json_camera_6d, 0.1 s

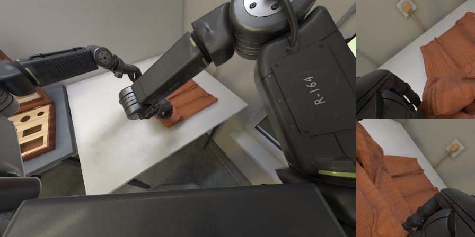R -68 -15 502, -1 56 83, 53 -70 47, 0, tips 12 33 105, 22 40 105, 2 42 105, -10 38 102, -23 40 92. L -206 -181 607, 2 55 84, -66 63 -40, 0, tips 13 -33 105, 17 -49 104, 2 -43 107, -11 -39 102, -23 -40 91. Base. Head -3 56. Camera 1325, 0 -56 -83
{"right": {"position": [-0.068, -0.015, 0.502], "rotation": [-0.847, -0.444, 0.293, 0.532, -0.702, 0.475], "gripper": 0.000, "thumb": [0.012, 0.033, 0.105], "index": [0.022, 0.040, 0.105], "middle": [0.002, 0.042, 0.105], "ring": [-0.010, 0.038, 0.102], "little": [-0.023, 0.040, 0.092]}, "left": {"position": [-0.206, -0.181, 0.607], "rotation": [0.748, 0.549, -0.373, -0.663, 0.633, -0.399], "gripper": 0.000, "thumb": [0.013, -0.033, 0.105], "index": [0.017, -0.049, 0.104], "middle": [0.002, -0.043, 0.107], "ring": [-0.011, -0.039, 0.102], "little": [-0.023, -0.040, 0.091]}, "base": [0.000, 0.000, 0.000], "head": [-0.052, 0.979]}

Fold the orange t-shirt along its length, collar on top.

{"right": {"position": [-0.060, -0.030, 0.488], "rotation": [-0.844, -0.447, 0.297, 0.537, -0.699, 0.473], "gripper": 0.000, "thumb": [0.015, 0.054, 0.096], "index": [0.017, 0.030, 0.100], "middle": [0.003, 0.037, 0.102], "ring": [-0.010, 0.039, 0.102], "little": [-0.023, 0.041, 0.092]}, "left": {"position": [-0.199, -0.199, 0.594], "rotation": [0.749, 0.549, -0.370, -0.663, 0.626, -0.412], "gripper": 0.000, "thumb": [0.015, -0.053, 0.097], "index": [0.017, -0.043, 0.102], "middle": [0.004, -0.033, 0.102], "ring": [-0.011, -0.040, 0.102], "little": [-0.023, -0.040, 0.091]}, "base": [0.000, 0.000, 0.000], "head": [-0.052, 0.979]}
